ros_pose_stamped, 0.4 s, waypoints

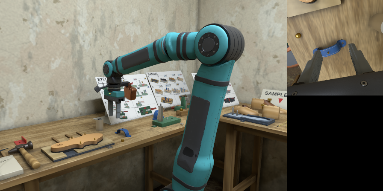R 453 -134 104, 0 1 -100, 94 -35 0, 50. Camera -189 782 386, 46 -87 -17, -89 -46 0
pose: {position: {x: 0.4529, y: -0.1339, z: 0.1043}, orientation: {x: -0.821, y: -0.570, z: -0.004, w: 0.004}}
gripper: {position: 0.0505}

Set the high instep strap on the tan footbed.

pose: {position: {x: 0.4258, y: -0.2935, z: 0.1092}, orientation: {x: -0.819, y: -0.574, z: 0.002, w: 0.002}}
